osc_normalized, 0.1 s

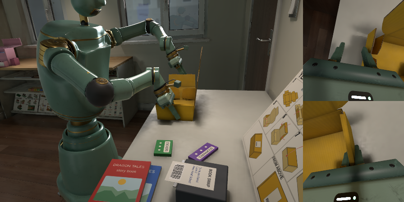R 583 -119 23, 49 0 -87, 0 -100 0, 9. L 581 226 115, 49 0 -87, 0 -100 0, 50. Base. Camera 700 -968 440, -25 90 -37, 97 24 -6

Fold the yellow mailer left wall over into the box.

[0.000, 0.000, 0.000, 0.000, 0.000, 0.000, 0.87, 0.001, -0.073, 0.034, 0.000, 0.000, 0.000, 0.09, 0.000, 0.000, 0.000]
